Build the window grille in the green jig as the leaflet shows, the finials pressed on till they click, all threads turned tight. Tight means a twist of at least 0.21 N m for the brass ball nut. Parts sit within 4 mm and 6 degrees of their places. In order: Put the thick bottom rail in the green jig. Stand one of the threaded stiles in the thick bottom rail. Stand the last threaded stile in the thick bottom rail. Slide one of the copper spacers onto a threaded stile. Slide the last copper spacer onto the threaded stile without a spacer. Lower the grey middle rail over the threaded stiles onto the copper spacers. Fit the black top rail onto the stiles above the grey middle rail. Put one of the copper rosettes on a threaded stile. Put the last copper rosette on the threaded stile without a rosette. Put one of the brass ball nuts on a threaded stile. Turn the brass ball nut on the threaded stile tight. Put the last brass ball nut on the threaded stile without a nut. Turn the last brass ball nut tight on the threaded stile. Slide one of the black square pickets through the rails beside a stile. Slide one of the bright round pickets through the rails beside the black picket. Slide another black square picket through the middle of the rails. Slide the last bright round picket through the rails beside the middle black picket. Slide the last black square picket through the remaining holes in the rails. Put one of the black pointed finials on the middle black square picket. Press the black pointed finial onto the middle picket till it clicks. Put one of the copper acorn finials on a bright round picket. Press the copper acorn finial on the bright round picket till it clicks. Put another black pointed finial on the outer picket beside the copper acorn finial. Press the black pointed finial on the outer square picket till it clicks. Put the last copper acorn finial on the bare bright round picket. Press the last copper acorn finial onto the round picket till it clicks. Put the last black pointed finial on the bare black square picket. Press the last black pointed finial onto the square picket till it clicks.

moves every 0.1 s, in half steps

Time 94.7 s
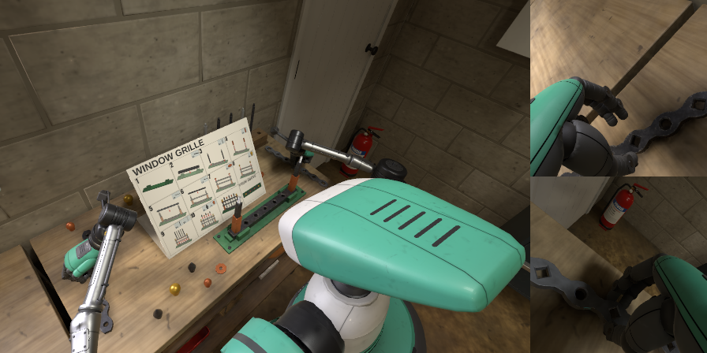C545 R565694464498600502563500577021t514529624i524564625m505565625r490542556l480537558e630648412 L418688333500600501585500552040t514480624i524426626m506426626r490460566l478460559e455649263

R501476498
hold
hold
R503482499500492500500
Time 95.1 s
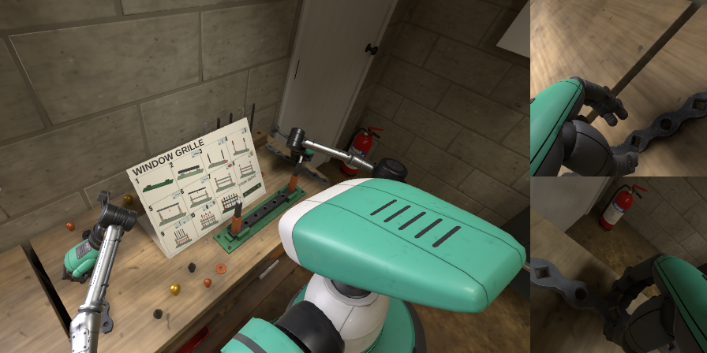C545 R565692464498600502563500578021t514529624i524564625m505565625r490542556l480537558e630647412 L418689333500600501585500552040t514480624i524426626m506426626r490460566l478460559e455649263

R505462496500486500500
R510440492500480500500
R514426490500474500500
R516410484500468500500
